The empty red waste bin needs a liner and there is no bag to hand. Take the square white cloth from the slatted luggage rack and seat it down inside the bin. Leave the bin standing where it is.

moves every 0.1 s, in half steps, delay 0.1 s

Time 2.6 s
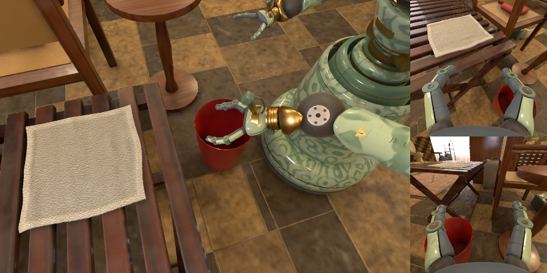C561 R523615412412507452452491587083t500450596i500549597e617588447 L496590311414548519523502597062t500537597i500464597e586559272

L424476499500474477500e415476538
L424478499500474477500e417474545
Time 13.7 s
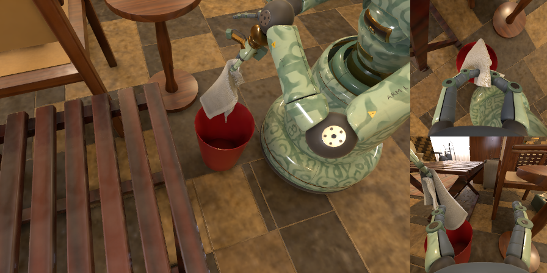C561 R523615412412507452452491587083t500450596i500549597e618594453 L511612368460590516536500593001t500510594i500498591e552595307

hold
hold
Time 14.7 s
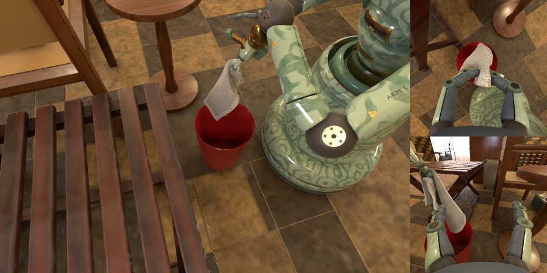C561 R523615412412507452452491587083t500450596i500549597e618594453 L511612368460590516536500593001t500510594i500498591e552595307

hold
hold
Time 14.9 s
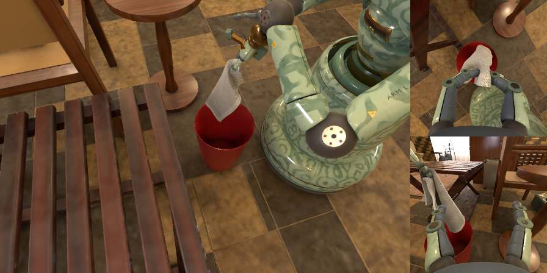C561 R523615412412507452452491587083t500450596i500549597e618594453 L511612368460590516536500593001t500510594i500498591e552595307

hold
hold
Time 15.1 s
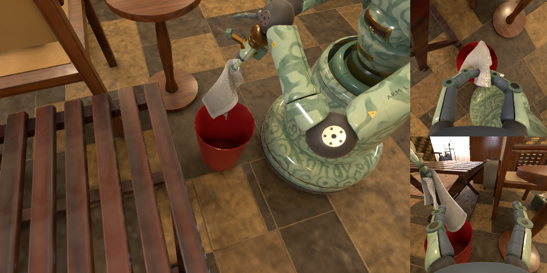C561 R523615412412507452452491587083t500450596i500549597e618594453 L511612368460590516536500593001t500510594i500498591e552595307

hold
hold
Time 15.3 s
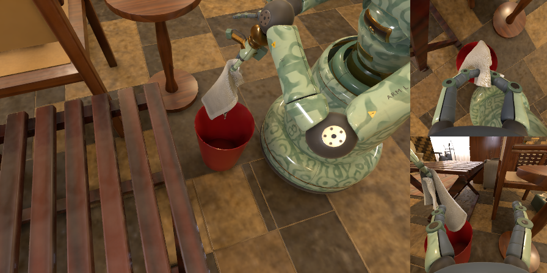C561 R523615412412507452452491587083t500450596i500549597e618594453 L511612368460590516536500593001t500510594i500498591e552595307

hold
hold
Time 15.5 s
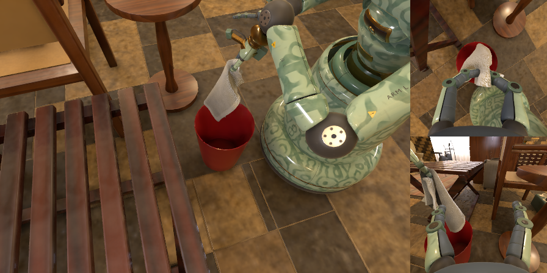C561 R523615412412507452452491587083t500450596i500549597e618594453 L511612368460590516536500593001t500510594i500498591e552595307

hold
hold
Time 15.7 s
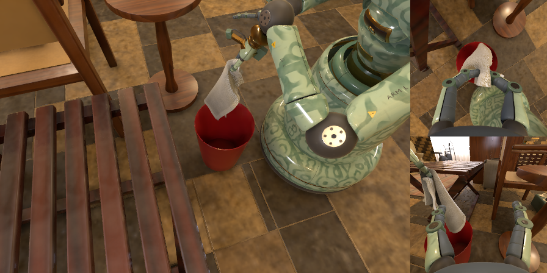C561 R523615412412507452452491587083t500450596i500549597e618594453 L511612368460590516536500593001t500510594i500498591e552595307

hold
hold
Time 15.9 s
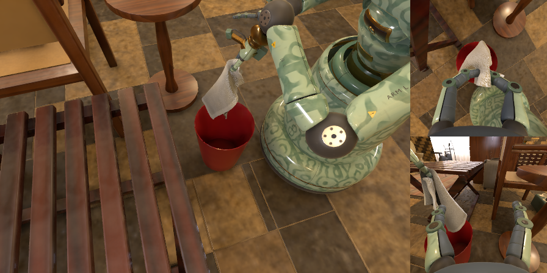C561 R523615412412507452452491587083t500450596i500549597e618594453 L511612368460590516536500593001t500510594i500498591e552595307

hold
hold
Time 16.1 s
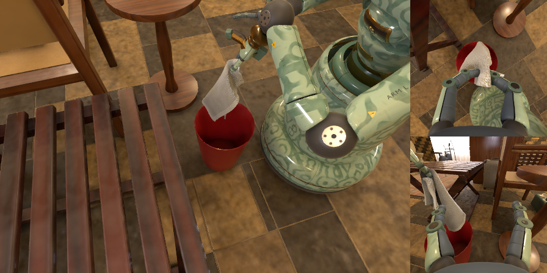C561 R523615412412507452452491587083t500450596i500549597e618594453 L511612368460590516536500593001t500510594i500498591e552595307

hold
hold
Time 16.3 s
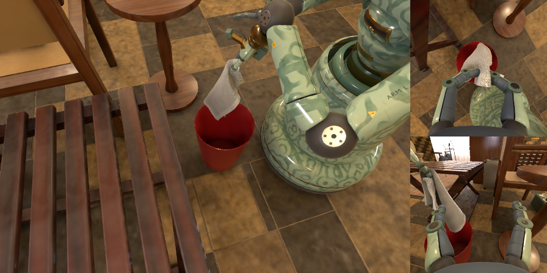C561 R523615412412507452452491587083t500450596i500549597e618594453 L511612368460590516536500593001t500510594i500498591e552595307

hold
hold
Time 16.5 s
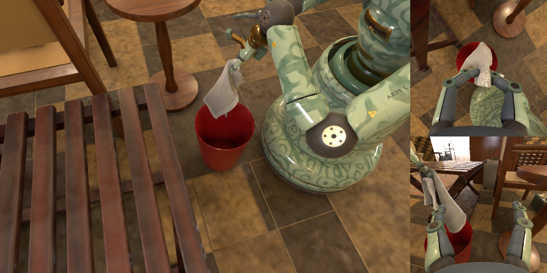C561 R523615412412507452452491587083t500450596i500549597e618594453 L511612368460590516536500593001t500510594i500498591e552595307

hold
hold
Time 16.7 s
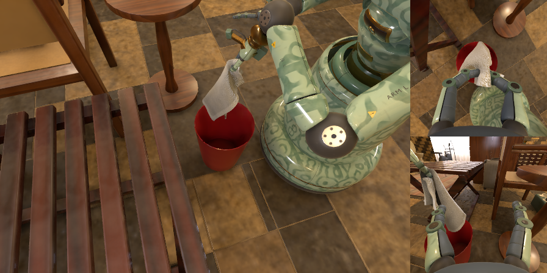C561 R523615412412507452452491587083t500450596i500549597e618594453 L511612368460590516536500593001t500510594i500498591e552595307

hold
hold
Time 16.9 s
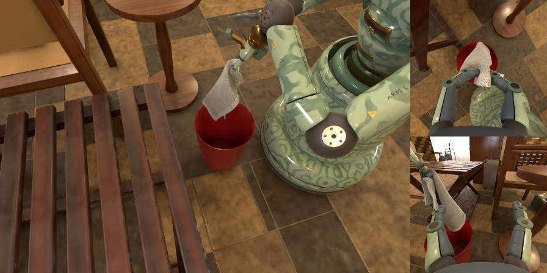C561 R523615412412507452452491587083t500450596i500549597e618594453 L511612368460590516536500593001t500510594i500498591e552595307

hold
hold
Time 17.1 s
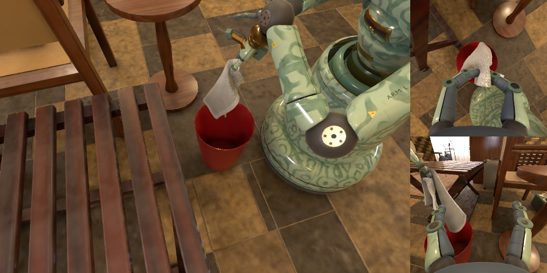C561 R523615412412507452452491587083t500450596i500549597e618594453 L511612368460590516536500593001t500510594i500498591e552595307

hold
hold
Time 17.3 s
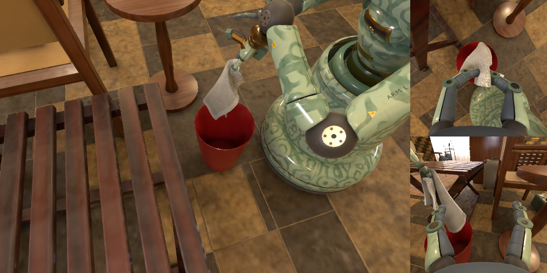C561 R523615412412507452452491587083t500450596i500549597e618594453 L511612368460590516536500593001t500510594i500498591e552595307

hold
hold
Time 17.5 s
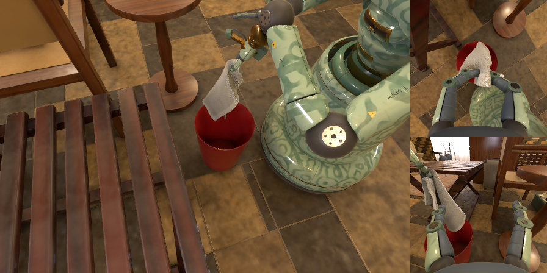C561 R523615412412507452452491587083t500450596i500549597e618594453 L511612368460590516536500593001t500510594i500498591e552595307

hold
hold
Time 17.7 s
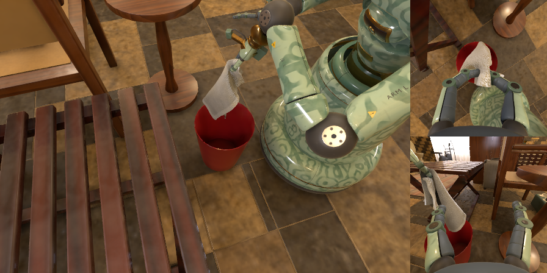C561 R523615412412507452452491587083t500450596i500549597e618594453 L511612368460590516536500593001t500510594i500498591e552595307

hold
hold
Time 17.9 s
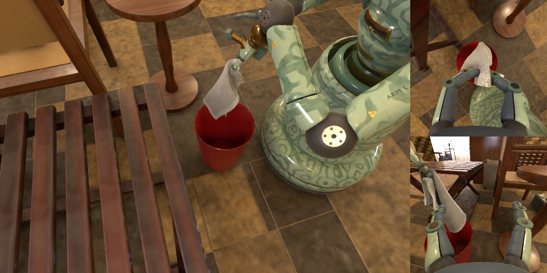C561 R523615412412507452452491587083t500450596i500549597e618594453 L511612368460590516536500593001t500510594i500498591e552595307

hold
hold
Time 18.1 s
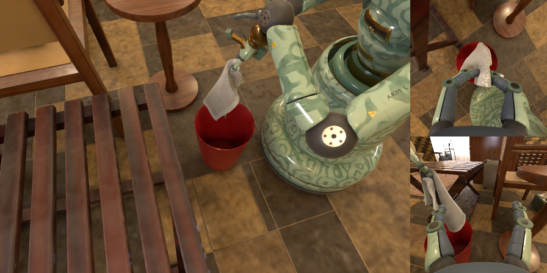C561 R523615412412507452452491587083t500450596i500549597e618594453 L511612368460590516536500593001t500510594i500498591e552595307

hold
hold
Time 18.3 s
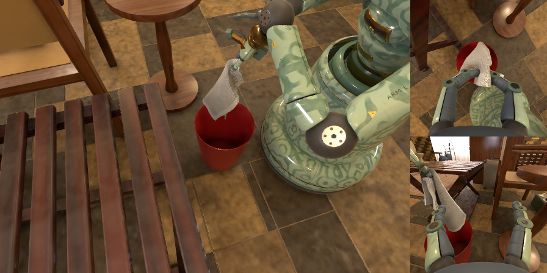C561 R523615412412507452452491587083t500450596i500549597e618594453 L511612368460590516536500593001t500510594i500498591e552595307

hold
L518506491
